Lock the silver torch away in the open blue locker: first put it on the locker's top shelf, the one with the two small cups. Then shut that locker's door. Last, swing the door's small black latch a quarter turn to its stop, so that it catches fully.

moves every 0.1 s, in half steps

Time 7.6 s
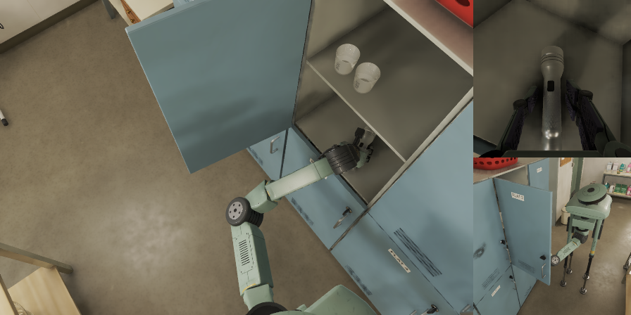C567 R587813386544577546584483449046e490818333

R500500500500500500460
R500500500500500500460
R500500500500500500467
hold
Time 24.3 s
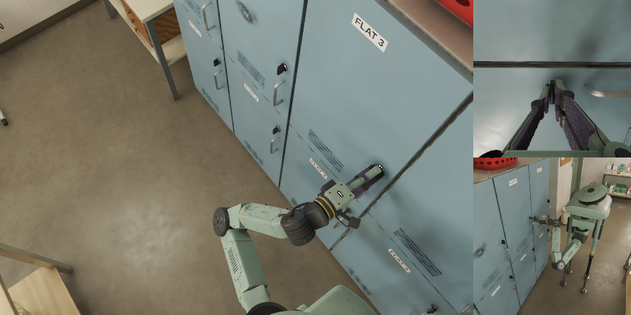C567 R576749341582500557500600500008e479823328

hold
hold
hold
hold
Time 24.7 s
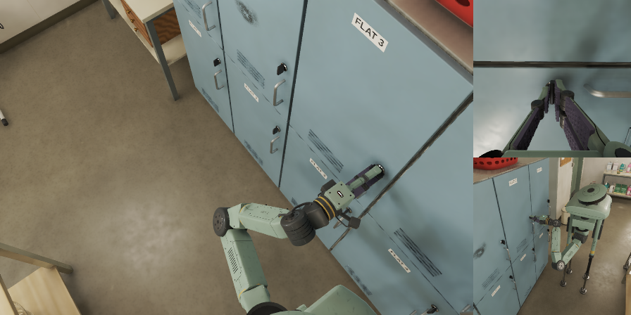C567 R576749341582500557500600500008e479823328

R500500500487500490500
R500500500472500480500
R500500500457500470500
R500500500445500461500e544524504
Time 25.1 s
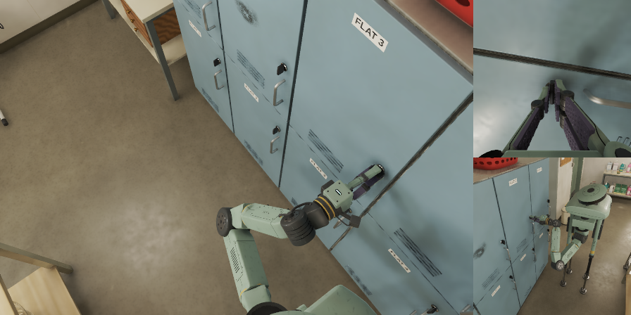C567 R576749341582500557512598482008e482825329

R500500500431500453500
R500500500428500450500
R500498500426500448500e557522499
R500498500428500450500
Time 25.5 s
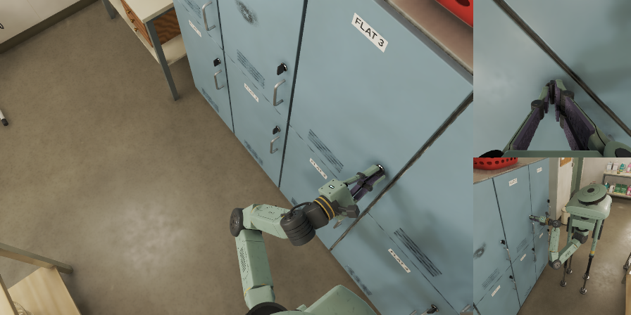C567 R576749341582500557543566439008e493831329

R500498500435500455500
R500498500443498460500e544512500
R500498500452498468500
R500498502463500475500
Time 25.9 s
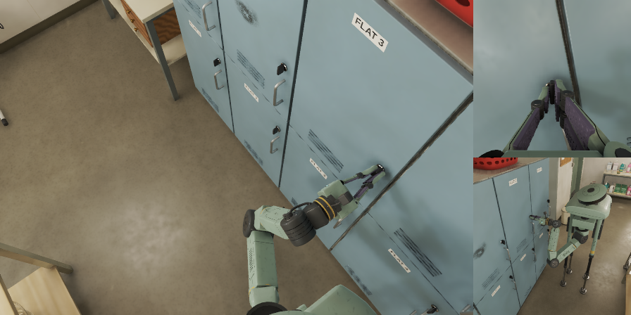C567 R576749341582500557556521420008e502834328

R498498502470500480500
R498498502478500485500
R498498502483500490500
R500498502485500492500
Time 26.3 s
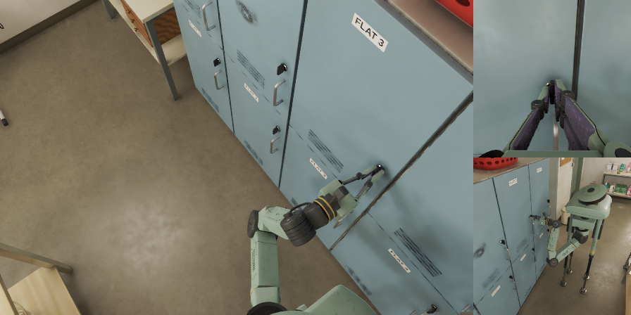C567 R576749341582500557557500418008e505835328

R500498502485500492500
R500500500500500500500
hold
hold
